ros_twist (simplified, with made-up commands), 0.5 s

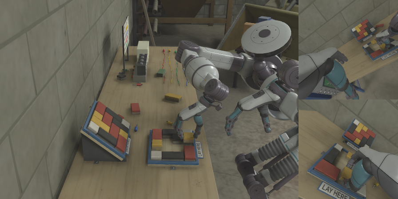R 588 330 87, 0 0 -100, 100 -5 0, 42, tips 21 25 153, 29 87 154, 5 88 154. L 414 624 290, 0 0 -100, -100 0 0, 119, tips 21 14 152, 30 -130 154, 6 -130 154. Base. Camera 791 1681 914, -1 -90 -43, -100 1 0

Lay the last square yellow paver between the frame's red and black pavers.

right_twist: {linear: {x: -0.001, y: 0.002, z: -0.007}, angular: {x: 0.00, y: 0.00, z: 0.00}}
right_gripper: {position: 0.027}
right_thumb: {thumb_x: 0.000, thumb_y: 0.000, thumb_z: 0.000}
right_index: {index_x: 0.000, index_y: 0.000, index_z: 0.000}
right_middle: {middle_x: 0.000, middle_y: 0.000, middle_z: 0.000}
left_twist: {linear: {x: 0.000, y: 0.000, z: 0.000}, angular: {x: 0.00, y: 0.00, z: 0.00}}
left_gripper: {position: 0.119}
left_thumb: {thumb_x: 0.000, thumb_y: 0.000, thumb_z: 0.000}
left_index: {index_x: 0.000, index_y: 0.000, index_z: 0.000}
left_middle: {middle_x: 0.000, middle_y: 0.000, middle_z: 0.000}
cmd_vel: {linear: {x: 0.000, y: 0.000}, angular: {z: 0.000}}
